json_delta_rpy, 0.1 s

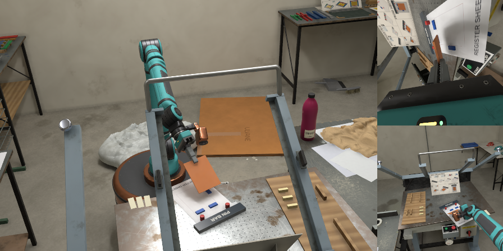R 659 -261 118, 80 -14 -58, -58 10 -81, 3. Base. Camera 1736 -1172 1090, -67 55 -49, 66 75 -6

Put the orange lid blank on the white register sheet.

{"arm": {"position": {"x": -6.5, "y": -10.6, "z": -3.6}, "grip": 0.04}}
